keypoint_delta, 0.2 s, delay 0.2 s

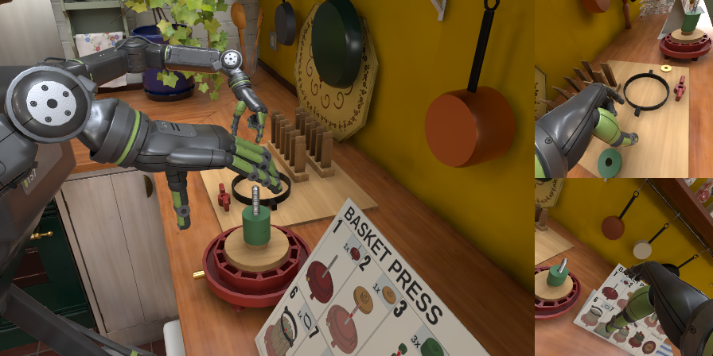R -54 279 420, 31 94 12, 88 -33 34, 96, tips 15 -12 123, 21 106 124, 4 106 125, -13 107 122, -28 104 102. L -64 485 1057, -21 91 -37, -86 1 51, 45, tips 15 -6 125, 15 -87 126, 7 -44 74, -10 -40 66, -22 -39 60. Base. Camera 1502, 0 51 86, 100 1 0

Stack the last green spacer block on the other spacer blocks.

R500500500500500501500500501 L488530588497499500507500500t500500500i500500500m500500499r500500500l500500499 B500500500
